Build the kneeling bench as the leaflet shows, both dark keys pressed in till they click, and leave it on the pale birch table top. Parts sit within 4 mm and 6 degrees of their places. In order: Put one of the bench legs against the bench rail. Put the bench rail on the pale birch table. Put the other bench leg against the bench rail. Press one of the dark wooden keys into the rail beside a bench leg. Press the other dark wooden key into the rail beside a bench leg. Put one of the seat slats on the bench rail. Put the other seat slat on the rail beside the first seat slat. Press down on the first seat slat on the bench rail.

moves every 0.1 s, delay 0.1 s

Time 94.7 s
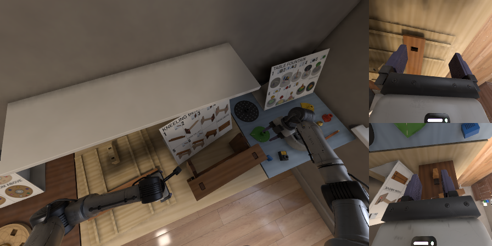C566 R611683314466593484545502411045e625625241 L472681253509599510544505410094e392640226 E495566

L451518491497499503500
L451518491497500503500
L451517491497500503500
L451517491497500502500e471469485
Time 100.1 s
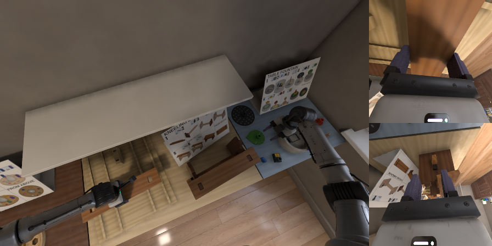C566 R611681314466593485545502411045e626626240 L420703243500600500545500411084e362613207 E495566

R499481500e500480500 L499480500e500480500
R499481500e500480500 L500479500e500480500
R500483500e499481500 L500481500e501481500
R500489500e498484501 L500488500e502485500
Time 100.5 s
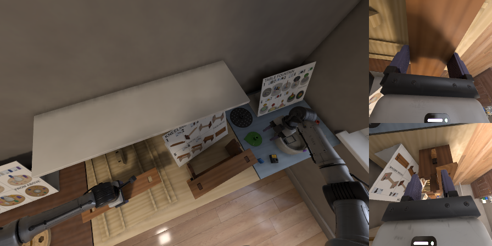C566 R611682314466593484545502411045e626626240 L420703243500600500545500411084e362613207 E495566

L500495500
R500499500 L500498500
hold
hold
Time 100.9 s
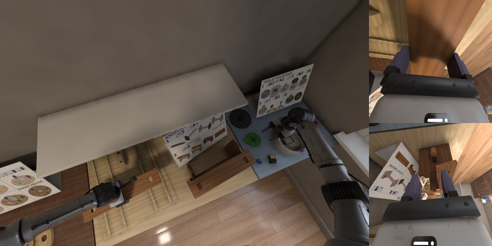C566 R611683313466593484545502411045e625625240 L420705243500600500545500411084e363613207 E495566

hold
L510495504
L523492509
L536490513
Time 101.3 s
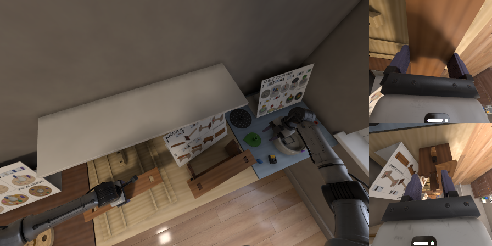C566 R611683313466593484545502411045e626625240 L423704244500600500545500411084e363614208 E495566

L544489515
L548488517501500499500
L549488518
L549489517
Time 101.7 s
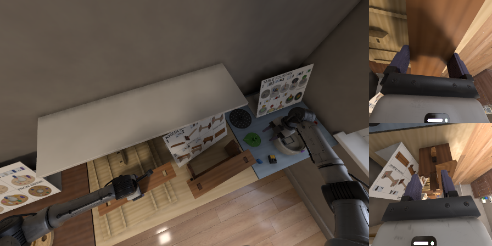C566 R611683313466593484545502411045e626625240 L442699251500600500545500411084e372625215 E495566

L549490517501500500500
L549492517
L550493517
L550493517501501500500
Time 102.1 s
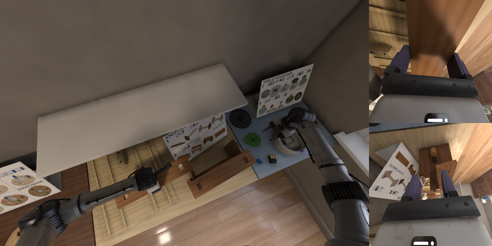C566 R611683313466593484545502411045e626625240 L464696259500600501545501411084e387637225 E495566

L549494517502501500500
L549496517e545513525
L549496518501500500500e547510525
L550496519502500500500e548507522
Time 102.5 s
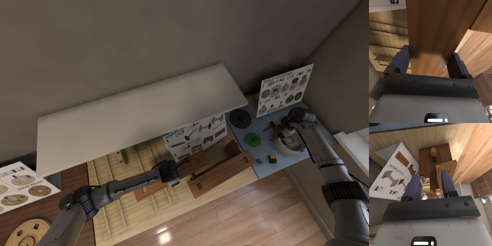C566 R611683313466593484545502411045e626625240 L486694266499600502544503410084e407645235 E495566

L549497518502499501500
L549498518502499501500
L549498519503500501500
L549498519
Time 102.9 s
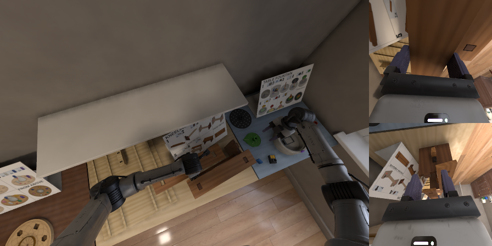C566 R611683313466593484545502411045e626625240 L508694274497600505545506411084e429647244 E495566

L549497518503500501500
L549497518503500501500
L549497518503500501500
L544499516503500501500
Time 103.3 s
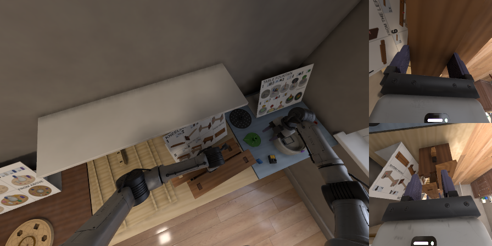C566 R611683313466593484545502411045e626625240 L529693282495599509545510411084e452644250 E495566

L537502513503500501500
L522509508
L507514503e510494503
L499511500e501497504
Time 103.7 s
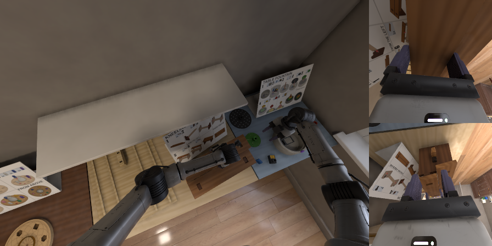C566 R611683314466593484545502411045e625625240 L543696287493599512545514412084e470639252 E495566

Le499499502
hold
L500499500
hold
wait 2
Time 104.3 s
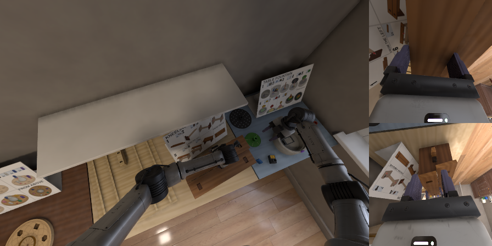C566 R611683313466593484545502411045e625625240 L543698287494599512545514412084e470638253 E495566

L500500500
L499502501501499500500
L499504501
L499505501
L500504501e502498505
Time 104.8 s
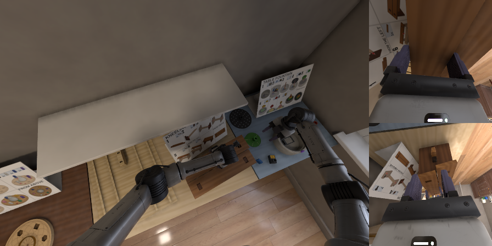C566 R611683313466593484545502411045e625625240 L542700287494599513546514412084e470638252 E495566

L500504501e501497506
L500504502e502496505
L499505501e502497503
L499504501e502499502
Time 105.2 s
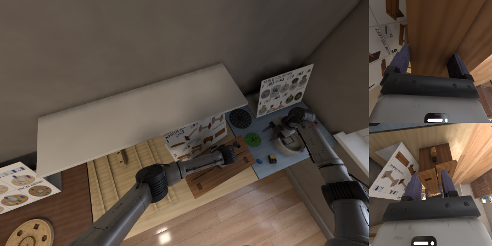C566 R611683313466593484545502411045e626625240 L542702288494599513546514412084e471637254 E495566

L500503501
L500501500500500501500
L499501500
hold
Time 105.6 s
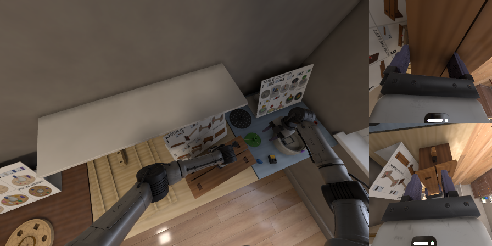C566 R611683314466593484545502411045e626625240 L542703288494599512546514412084e471637254 E495566

hold
L500499500500500500500
hold
hold
hold
L500500500500500500510
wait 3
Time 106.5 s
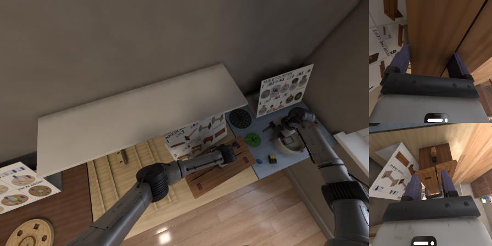C566 R611683314466593484545502411045e626625240 L542703288494599512546513412084e471637254 E495566

hold
hold
L500496500
L499486499501500500500
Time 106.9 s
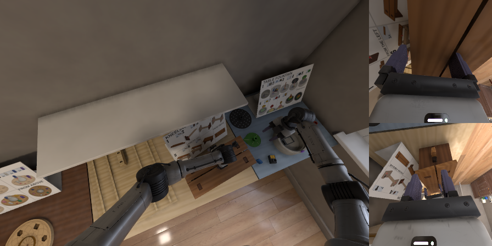C566 R611683313466593484545502411045e626625240 L542703288494599512546513412094e471637254 E495566

L495477497503500498500
L488474491506500494500
L482475485509500490500
L479478481510500488500
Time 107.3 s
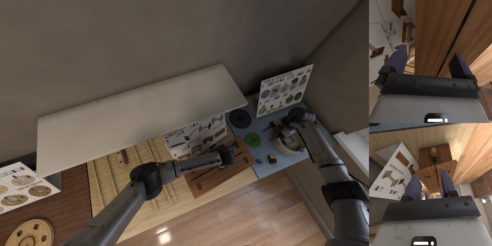C566 R611683314466593484545502411045e625625240 L540695286498599517546516413094e463639255 E495566

L480481482510500489500
L484485485508500491500
L490490490505500494500
L496496496
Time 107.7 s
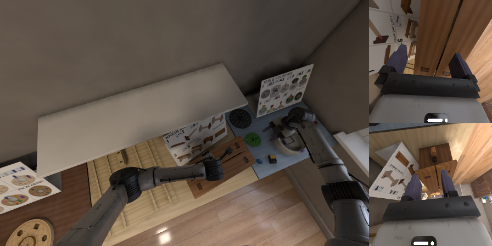C566 R611683313466593484545502411045e626625240 L531686279514594531549520415094e444644252 E495566

hold
L500500500
hold
hold
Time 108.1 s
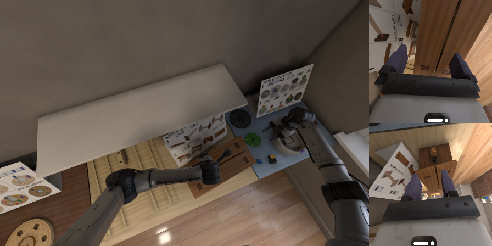C566 R611683314466593484545502411045e626625240 L530685278516593532550521416094e442644251 E495566

hold
hold
hold
hold
